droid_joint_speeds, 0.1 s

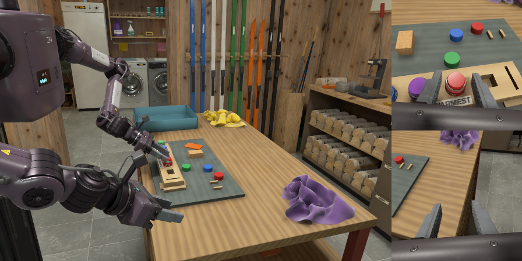R joints 7 94 -46 120 2 -3 -106, 485 -292 1033, 71 42 -57, 50 -86 -1, 45. L joints 54 52 -122 118 56 -56 -122, 448 164 944, 82 -3 -57, -4 -100 -1, 45. Torso joints 857. Base. Camera 505 -786 1414, 6 93 -36, 100 -6 1

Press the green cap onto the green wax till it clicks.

[0.00, -0.01, 0.01, -0.01, -0.02, 0.00, 0.00, 0.59, 0.39, 0.74, 0.32, 0.28, -2.04, 0.52, 0.89, 0.59, 0.000, 0.000, 0.000, 0.00]
